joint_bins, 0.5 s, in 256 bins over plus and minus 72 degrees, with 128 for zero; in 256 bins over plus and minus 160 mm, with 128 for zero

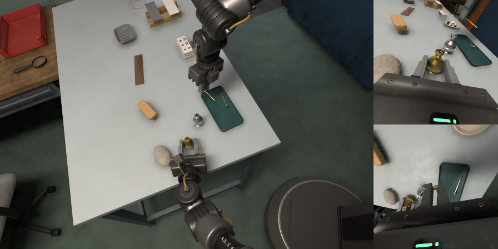R joints 96 26 -117 69 -59 12 -6, 659 -271 946, 13 9 -99, -59 -79 -15, 14. L joints 66 4 -120 42 18 26 -94, 680 -84 877, 28 -90 -34, -95 -30 0, 38. Torso joints 794. Camera 522 187 1596, 22 -42 -88, -96 -23 -13

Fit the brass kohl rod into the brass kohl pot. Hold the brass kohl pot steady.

125 141 127 168 170 78 104 23 128 128 128 128 128 128 128 75 127
